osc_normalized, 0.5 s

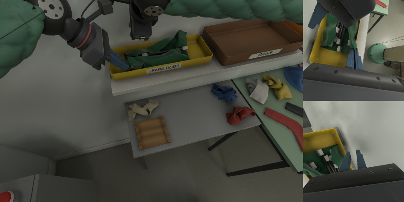R 865 183 477, 64 20 -74, 77 -12 63, 18. L 748 234 441, 1 -56 -83, -100 -2 0, 2. Base. Camera 417 211 748, 52 -9 -85, -21 -98 -3

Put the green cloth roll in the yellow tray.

[-0.184, -0.378, 0.033, -0.001, 0.350, 0.072, 0.56, -0.001, -0.002, 0.001, 0.000, 0.000, 0.000, 1.00, 0.000, 0.000, 0.000]
